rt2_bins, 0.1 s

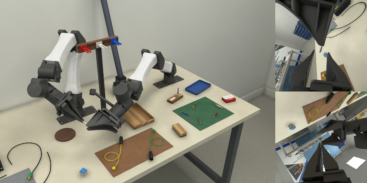R 323 -378 163, 82 41 -41, -26 89 37, 4. L 353 -360 144, 22 -91 -35, -50 20 -84, 41. Camera 1186 -688 824, -71 48 -51, 56 83 -1

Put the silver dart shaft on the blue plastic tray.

0 129 129 125 128 129 128 254 128 128 128 128 128 128 116
